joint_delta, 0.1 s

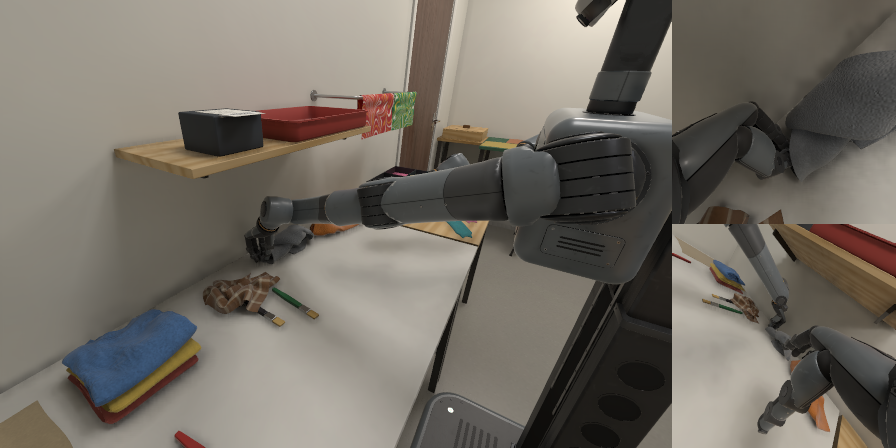R joints -15 87 -22 141 12 -21 55, 440 -185 930, 28 19 -94, 77 54 33, 96, tips 17 -13 122, 29 106 123, 6 107 124, -18 107 121. L joints 71 10 -85 22 76 -34 27, 784 97 797, -2 0 -100, -99 16 2, 0, tips 15 -34 123, 24 -51 125, 6 -50 125, -13 -47 121. Torso joints 653. Base. Camera 160 689 1317, 46 -77 -43, -85 -52 2

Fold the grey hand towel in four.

R497513512505509501506500t500500500i500500500m500500500r500499499 L493539503570453492550500t507458477i498526486m500513493r500500500 T493 B500500500
